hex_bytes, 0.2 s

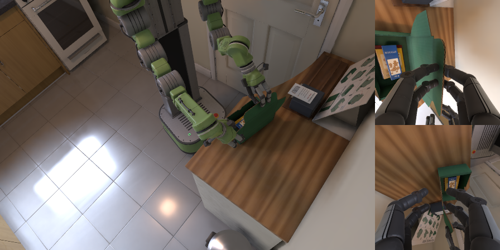R 56 966 515, 40 86 32, -51 -9 86, 35, tips 18 -26 147, 18 25 146, -18 25 147, -18 -26 147. L 189 937 643, 38 76 -53, 44 -65 -62, 0, tips 18 9 147, 18 -4 144, -18 -4 144, -18 10 147. Base. Camera 1962, -12 85 51, 99 14 0

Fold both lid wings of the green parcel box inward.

800800800800800800B9F8008008008008008008008008008008008007FA77382D6337FB7FBFFF800800800800800800800800800800800800800800800
